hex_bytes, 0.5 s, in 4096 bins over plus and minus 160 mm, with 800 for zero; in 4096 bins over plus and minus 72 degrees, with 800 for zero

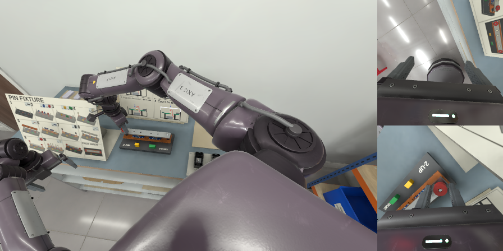R -327 588 440, 0 100 0, -70 0 72, 38. L -512 574 192, 0 100 0, 65 0 76, 110. Base. Head -49 52. Camera 681, 0 79 62, 100 0 0

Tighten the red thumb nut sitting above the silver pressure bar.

8018008027FF7FE7EAFFF800800800800800800000800800800800800
